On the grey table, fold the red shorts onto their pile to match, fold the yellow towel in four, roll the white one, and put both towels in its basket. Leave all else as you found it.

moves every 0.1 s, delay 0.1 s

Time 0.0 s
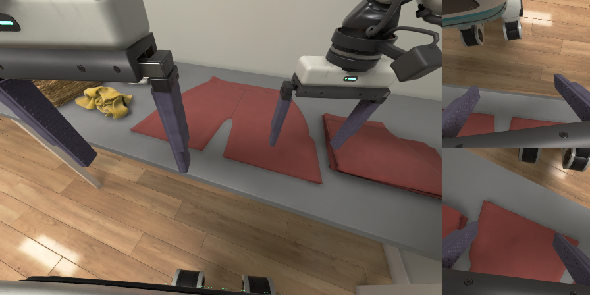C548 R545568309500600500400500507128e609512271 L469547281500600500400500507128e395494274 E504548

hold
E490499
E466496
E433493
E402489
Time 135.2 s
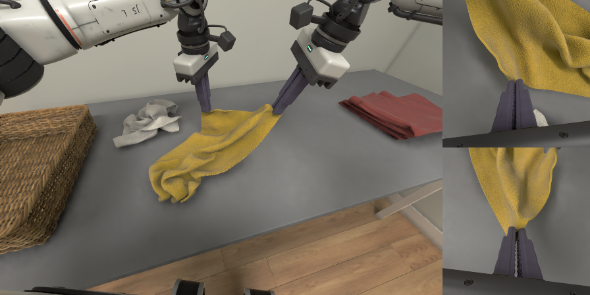C546 R537562342476595520495478597005e603511274 L487569356507599515461516409002e425517301 E506546

R514473508505506496500 L502463501508490493500
R512472508507506496500 L502462502508493494500
R510470509509505496500e499483490 L501462503509494494500
R508468510510504497500 L501462504510494495500
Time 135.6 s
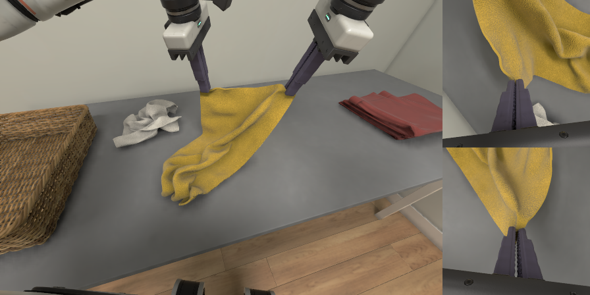C546 R543549346483594531502469595005e603505271 L488552356514595528476531408002e419510298 E506546

R507467511512504497500 L501462505512495495500
R507465512513504498500 L502462506513495495500
R505463512514503499500 L501461506513496496500e494484489
R505463512515502499500 L501461506513496496500e495484489
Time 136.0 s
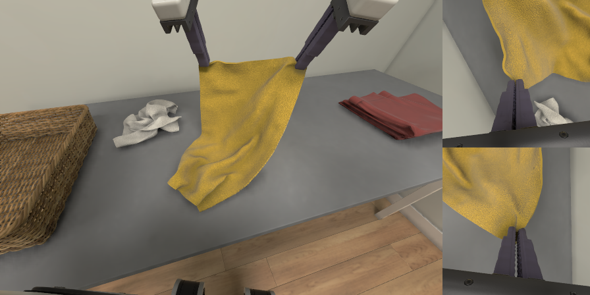C546 R546534351489587549506452587004e603499266 L489535359518587546486549414002e415504294 E506546

R505463512514502498500 L501461506513497496500
R503462511514502498500 L501461506513498497500
R502462510514501498500 L500461506513498497500
R503462509513501499500 L501460506513499498500
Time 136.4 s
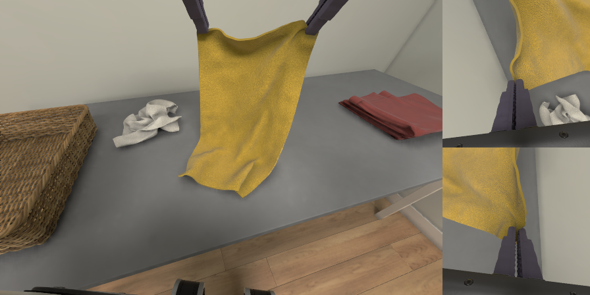C546 R548517356493574566507434575004e603495262 L489518361520575563493565425002e413498289 E506546

R503462509513501499500e499490491 L501460507513499498500
R501461509514500498500 L501460508514499498500
R501461509514500498500 L501460509514499498500
R501461509513500499500 L501461509514499499500
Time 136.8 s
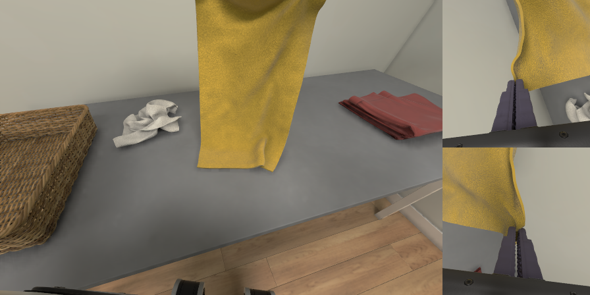C546 R549498361495558582505419558004e602490258 L489498365521558578496581441002e414493286 E506546

R501460508514500499500 L501461509514500499500
R500462507513500499500 L500463508513501499500
R499466507512500499500 L500466508512501499500
R499470506511499499500 L501471508511500500500
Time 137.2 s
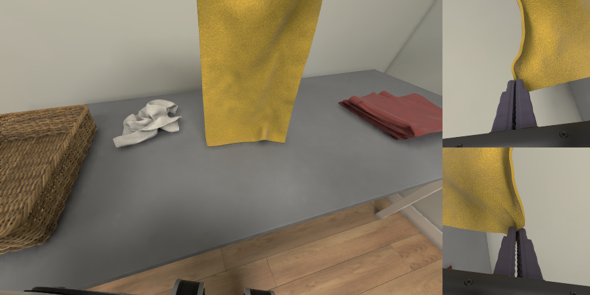C546 R549483363496543590504410543004e602489257 L490483368522544587497590456002e414491284 E506546

R500475504509499500500 L501476506509500500500
R501481503507500500500 L501482504507500500500
R499486502505500500500e498496497 L500487503505501500500
R499493501 L500493502503501500500
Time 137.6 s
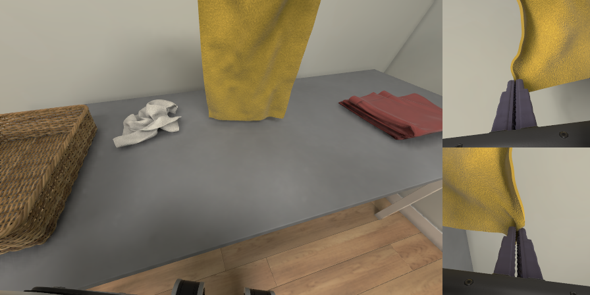C546 R549473365495532595503405532004e601488257 L490473371523533592497594467002e415489283 E506546

hold
hold
R500500500
hold
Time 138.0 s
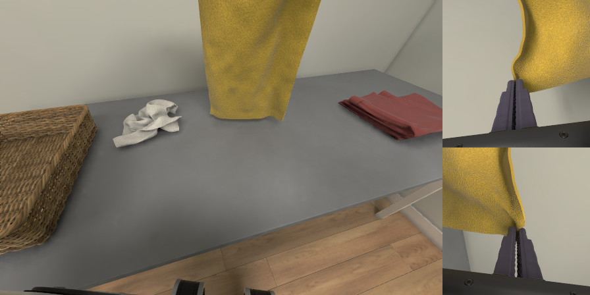C546 R549472365495531595503405531004e601487256 L490472371523531592497595469002e415489283 E506546

hold
hold
hold
hold
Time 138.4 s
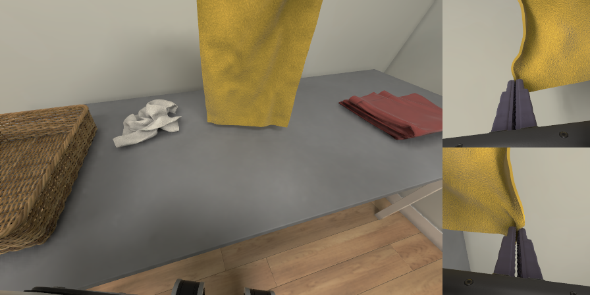C546 R549472365495531595503405531004e601487256 L490472371523531592497595468002e415489283 E506546

hold
hold
hold
hold
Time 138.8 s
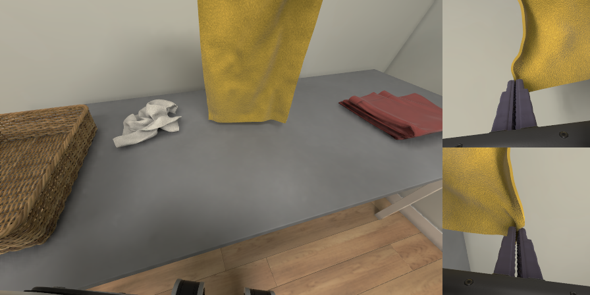C546 R549472365495531595503405531004e601487256 L490472371523531592497595468002e415489283 E506546

hold
hold
hold
hold
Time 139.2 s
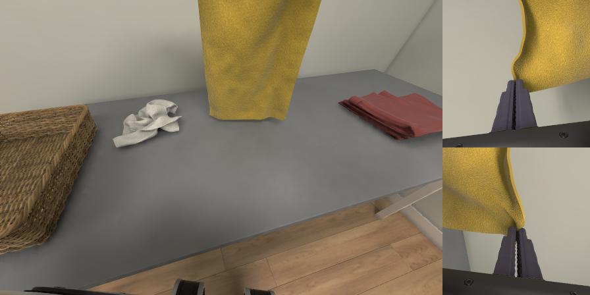C546 R549472365495531595503405531004e601487256 L490472371523531592497595468002e415489283 E506546

hold
hold
hold
hold
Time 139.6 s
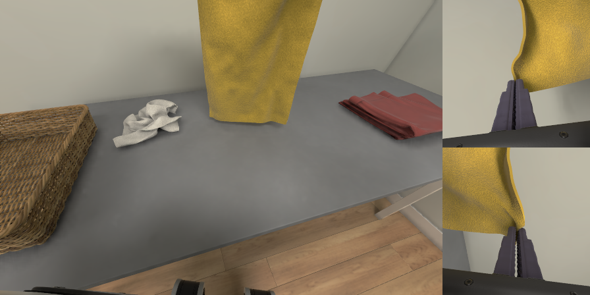C546 R549472365495531595503405531004e601487256 L490472371523531592497595468002e415489283 E506546

hold
hold
hold
hold
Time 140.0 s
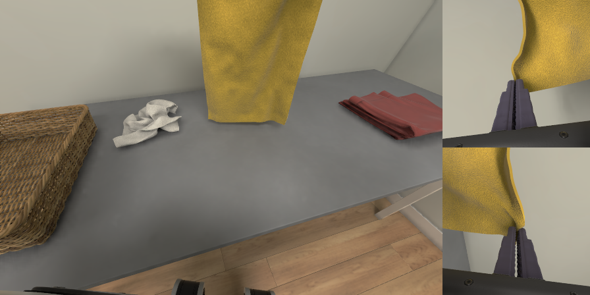C546 R549472365495531595503405531004e601487256 L490472371523531592497595468002e415489283 E506546

hold
hold
hold
hold
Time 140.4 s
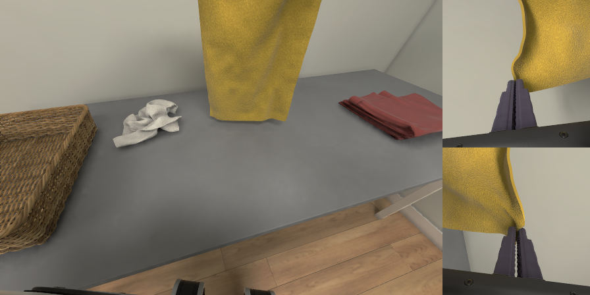C546 R549472365495531595503405531004e601487256 L490472371523531592497595468002e415489283 E506546

hold
hold
hold
hold
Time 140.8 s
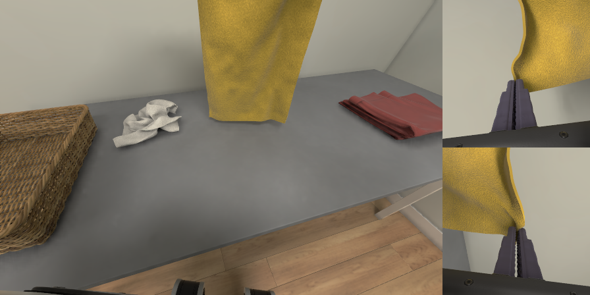C546 R549472365495531595503405531004e601487256 L490472371523531592497595468002e415489283 E506546

hold
hold
hold
hold
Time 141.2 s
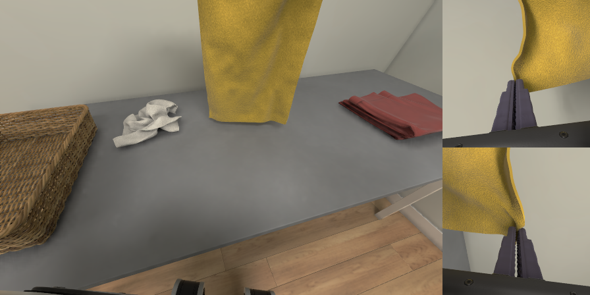C546 R549472365495531595503405531004e601487256 L490472371523531592497595468002e415489283 E506546

hold
hold
hold
hold
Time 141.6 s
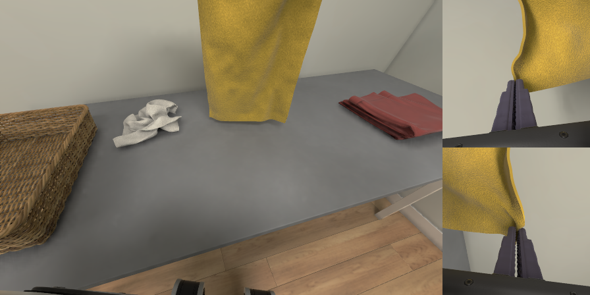C546 R549472365495531595503405531004e601487256 L490472371523531592497595468002e415489283 E506546

hold
hold
R501501505 L500501504
R503503510 L500502510501499500500e502499500
R504505515500500499500 L500504516
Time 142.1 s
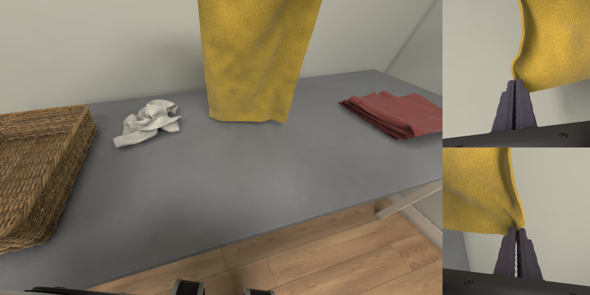C546 R550472368495531595503405531004e600487257 L490473373523531592497595469002e415489283 E506546

R505507515 L500506516
R503513507 L498512508500500500500
R502517496499500500500 L497516497499500500500
R501516485497500500500 L496516485497500500500
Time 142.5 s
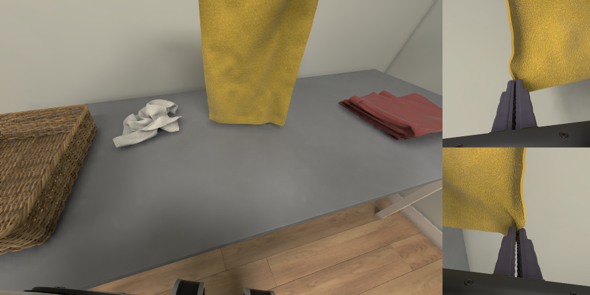C546 R551477371495531595502405531004e600489259 L489477377522531592497595469002e416491285 E506546

R501515478495500501500 L496515478495500501500
R500515475495500501500 L496514476495500501500
R499515475494500501500 L496515476494500501500
R498515476493500500500 L496516476493499501500
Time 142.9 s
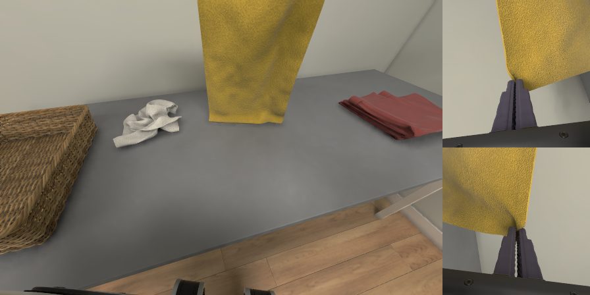C546 R551484361495537593503407537004e605491255 L488484368523537590496593463002e410492283 E506546

R498515476493500500500 L496516475493499501500
R499516475493500501500e505498490 L497516475493500501500
R498516475492500501500 L498516476492500501500
R498517476491500501500 L497516476492499501500
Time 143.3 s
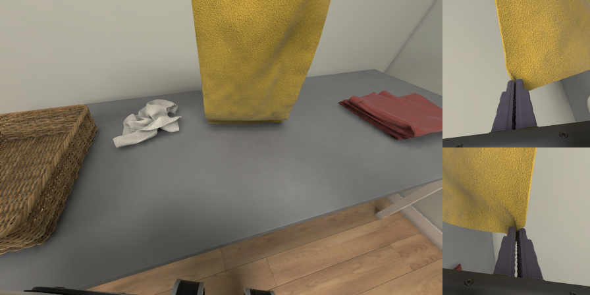C546 R550491350494547588504412547004e609490251 L487491357522547586495588453002e407491281 E506546

R498517476492500501500 L497517476492499501500
R498518476492500500500 L498518476491500501500
R498518477492501500500 L498519477491500501500
R498519477492501501500 L497519478492500501500
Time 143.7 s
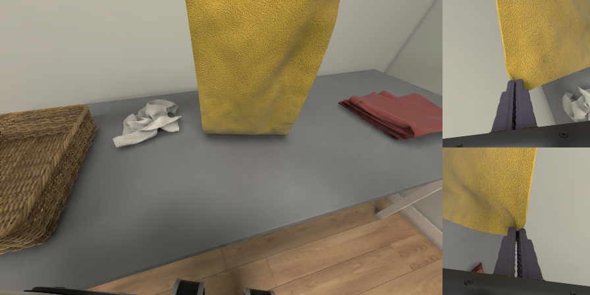C546 R549500339494558581505419558004e611491247 L486500344521558578494581441002e404491279 E506546

R498519477491500501500 L497519477492500501500e495499496
R499519477491500500500 L498520477491500501500e496498496
R498520478491500500500 L498520478491500501500
R498520478491500501500 L497521478491500501500
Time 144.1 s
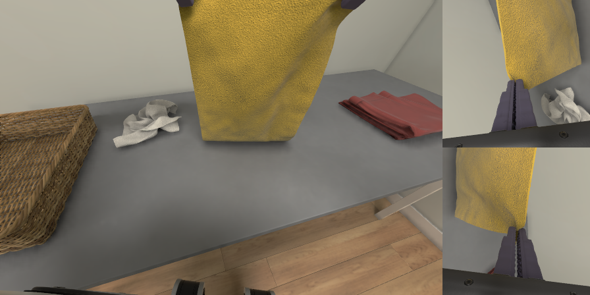C546 R548507330493566574506426567004e613492246 L485507336521566572494574433002e402491278 E506546

R498520478491500501500 L497521478491500501500
R498520478491500501500e503500495 L498520478490499502500
R499521478490500501500 L498520478490500502500
R499521478489500501500 L498521478490500501500
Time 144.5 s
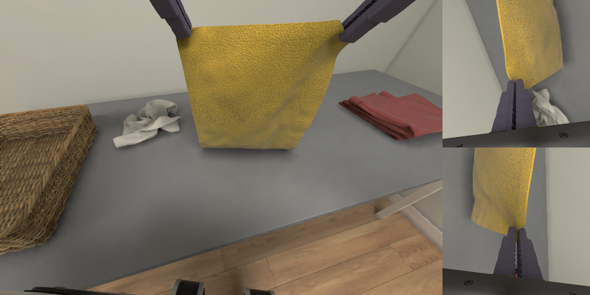C546 R547516320492576565507435576004e615493244 L484517326519576562493564424002e401492278 E506546

R498522478489500501500 L497522478489500501500
R498522478489500501500 L497522478488500502500
R498521478488500501500 L498521478488500502500
R498521478487500501500 L498521478488500501500
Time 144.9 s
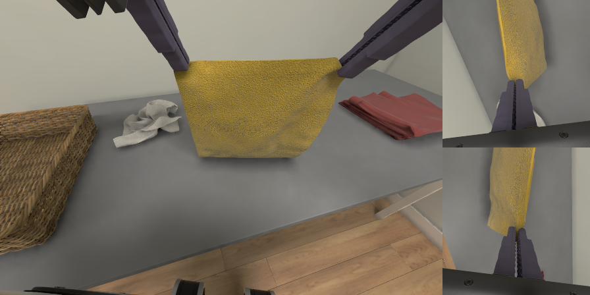C546 R546526310490585552508449586004e616494244 L483526316518585549491551414002e400494279 E506546

R498521478487500501500 L497522478487500501500
R498520479488500501500 L498521479487500502500
R498519481489500501500e500501501 L498518481488500502500
R499517484490500500500 L498516484490500501500
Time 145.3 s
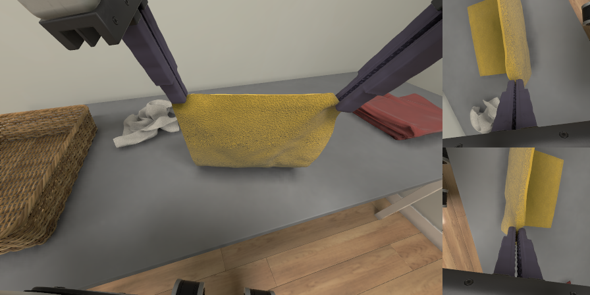C546 R545535300489593535509466594004e617496245 L482535306517593532491534406002e400497281 E506546

R499513486491500500500 L498514487491500501500
R499510489493500501500 L499511490493500501500e500501500
R500507493495500501500 L500507493495500501500
R500504496 L499503495
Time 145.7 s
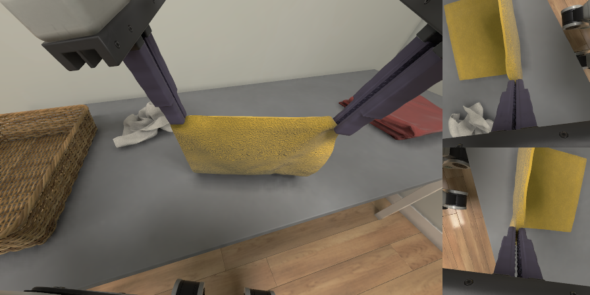C546 R545541295488596524509477597004e617497246 L481541301516597521490522403002e399498282 E506546

hold
hold
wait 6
R501500501 L500500501
R501500505499500500500 L501501505499499500500
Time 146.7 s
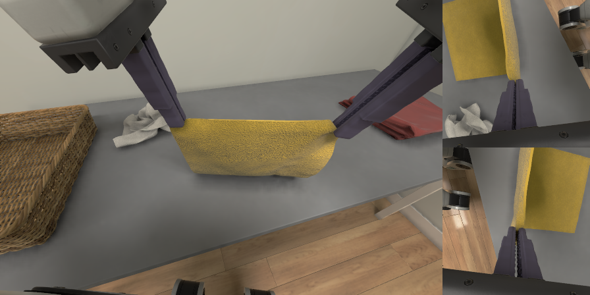C546 R545541294488597523509478597004e617497246 L481541300515597520490521403002e399498282 E506546

R502501510497500500500 L501502511498499500500
R502503515496500500500 L501503517496500500500
R502505520496500500500 L501504520495500501500
R503506524495500500500 L502506524495500501500
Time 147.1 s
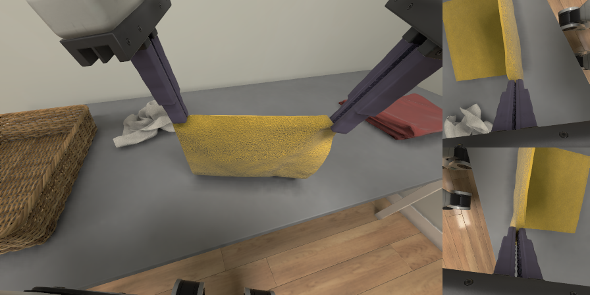C546 R545542298488597519509482598004e616498249 L482542305516597516491518402002e401500284 E506546

R504507526495500500500 L503507527496500500500
R504508527496500500500e490501515 L502509528496500500500
R504509527497500500500e490501514 L502510529497499501500
R503510528e490503515 L503510529
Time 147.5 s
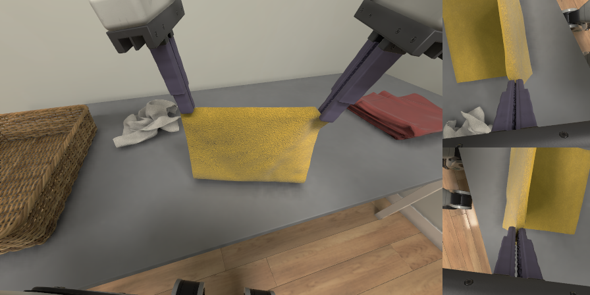C546 R547545311487599511509490599004e610499258 L483546318515599508491509401002e407504290 E506546

R504512528499500500500e491505514 L503511528500500500500
R504513527 L502513528
R503514527 L502515527
R503516526 L503516526
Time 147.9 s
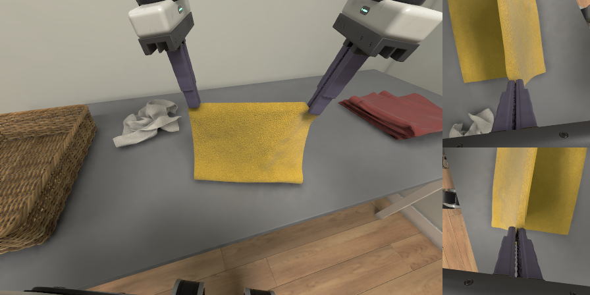C546 R548550322487599509509493599004e607501263 L484550329515599507491508401002e410506293 E506546

R503517525 L502517526
R503518524 L502519525
R503519524 L502519524
R503520523 L503520524
